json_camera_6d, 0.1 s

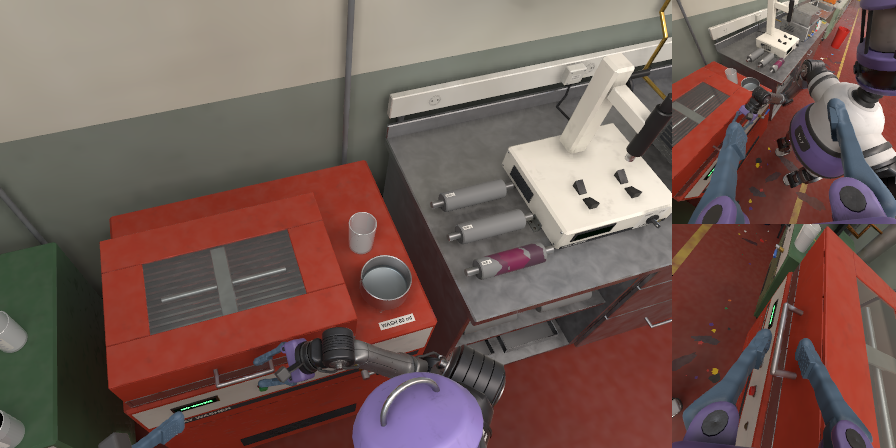R -163 334 1169, -80 37 47, -27 -93 26, 32. L -179 290 672, 69 -18 70, 72 26 -64, 100. Camera 1314, 2 -56 -83
{"right": {"position": [-0.163, 0.334, 1.169], "rotation": [-0.530, -0.088, -0.843, -0.268, -0.926, 0.265], "gripper": 0.032}, "left": {"position": [-0.179, 0.290, 0.672], "rotation": [0.070, -0.949, -0.307, 0.719, 0.261, -0.644], "gripper": 0.100}}

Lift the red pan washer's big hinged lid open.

{"right": {"position": [-0.173, 0.344, 1.189], "rotation": [-0.531, -0.088, -0.843, -0.268, -0.926, 0.265], "gripper": 0.029}, "left": {"position": [-0.179, 0.290, 0.672], "rotation": [0.070, -0.949, -0.307, 0.719, 0.261, -0.644], "gripper": 0.100}}
